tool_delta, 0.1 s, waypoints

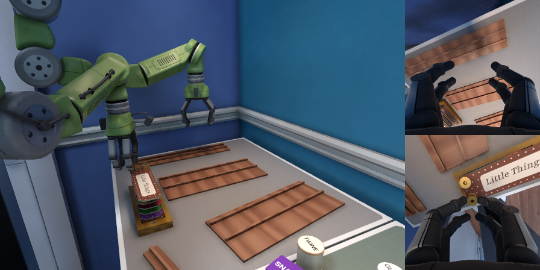R -230 283 638, 0 100 0, 2 0 -100, 17, tips 18 -16 147, 18 16 146, -18 12 145, -18 -12 145. L -29 247 918, 0 100 0, 100 0 -2, 67, tips 18 42 147, 18 -42 146, -18 -42 147, -18 42 147. Base. Camera 386, -2 31 95, 100 5 0

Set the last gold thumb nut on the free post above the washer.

R502499506500500500486t500503499i500496498m500500499r500500500 L500500500500500498501t500500500i500500500m500500500r500500499 B500499500
